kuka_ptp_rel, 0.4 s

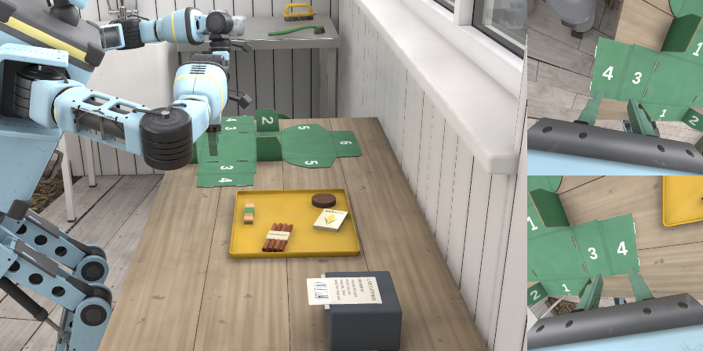R joints 109 49 -72 121 88 -87 83, 455 -161 100, 5 24 -97, -22 -94 -24, 45. L joints 113 51 -75 84 97 -94 20, 570 308 100, -6 -23 -97, -22 -94 24, 45. Torso joints 330. Base. Camera 204 -1667 669, 22 89 -40, 97 -25 -3

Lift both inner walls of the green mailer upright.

R: PTP_REL {A1 -2.21, A2 -0.69, A3 -5.20, A4 -4.62, A5 -5.41, A6 -0.51, A7 -3.89}
L: PTP_REL {A1 -2.63, A2 -3.39, A3 -3.07, A4 -5.35, A5 -7.81, A6 3.55, A7 -2.80}
